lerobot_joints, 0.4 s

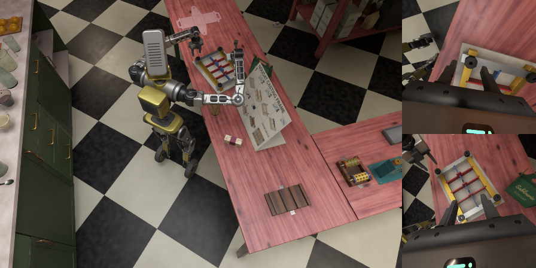R joints 88 70 -56 101 -78 83 -7, 483 -291 1221, 47 42 -77, 67 -75 0, 53. L joints 88 6 -76 52 -100 100 108, 562 46 1055, 0 0 -100, 89 -45 -1, 56. Torso joints 468. Base. Camera -780 -822 2547, 41 27 -87, 50 -87 -3
{"right_j1.pos": 88.3, "right_j2.pos": 69.6, "right_j3.pos": -56.0, "right_j4.pos": 101.1, "right_j5.pos": -78.2, "right_j6.pos": 82.9, "right_j7.pos": -7.3, "right_grip.pos": 48, "left_j1.pos": 88.3, "left_j2.pos": 5.8, "left_j3.pos": -75.8, "left_j4.pos": 52.0, "left_j5.pos": -100.0, "left_j6.pos": 100.3, "left_j7.pos": 108.3, "left_grip.pos": 51, "t1.pos": 467.7, "forward.pos": 0.0, "left.pos": 0.0, "turn_left.pos": 0.0}

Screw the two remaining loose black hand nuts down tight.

{"right_j1.pos": 91.5, "right_j2.pos": 58.9, "right_j3.pos": -58.5, "right_j4.pos": 82.9, "right_j5.pos": -77.9, "right_j6.pos": 96.9, "right_j7.pos": -27.8, "right_grip.pos": 51, "left_j1.pos": 88.1, "left_j2.pos": 4.2, "left_j3.pos": -75.9, "left_j4.pos": 50.4, "left_j5.pos": -100.4, "left_j6.pos": 99.4, "left_j7.pos": 109.7, "left_grip.pos": 51, "t1.pos": 467.7, "forward.pos": 0.0, "left.pos": 0.0, "turn_left.pos": 0.0}
